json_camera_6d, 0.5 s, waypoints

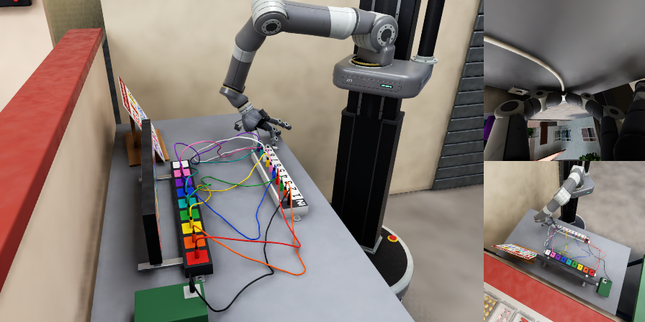R 123 -59 1610, 58 79 19, 49 -52 70, 5, tips 0 -16 159, 30 124 158, 0 12 162, -30 124 157. Base. Camera 1535, -1 -88 -48
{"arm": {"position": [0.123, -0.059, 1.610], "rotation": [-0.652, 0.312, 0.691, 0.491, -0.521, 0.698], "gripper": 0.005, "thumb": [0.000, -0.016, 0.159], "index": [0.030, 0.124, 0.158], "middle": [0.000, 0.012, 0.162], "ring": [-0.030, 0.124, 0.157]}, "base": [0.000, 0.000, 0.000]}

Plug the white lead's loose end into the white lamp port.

{"arm": {"position": [0.123, -0.059, 1.610], "rotation": [-0.652, 0.312, 0.691, 0.491, -0.520, 0.699], "gripper": 0.000, "thumb": [0.000, 0.001, 0.147], "index": [0.030, 0.110, 0.168], "middle": [0.000, -0.015, 0.142], "ring": [-0.030, 0.111, 0.168]}, "base": [0.000, 0.000, 0.000]}
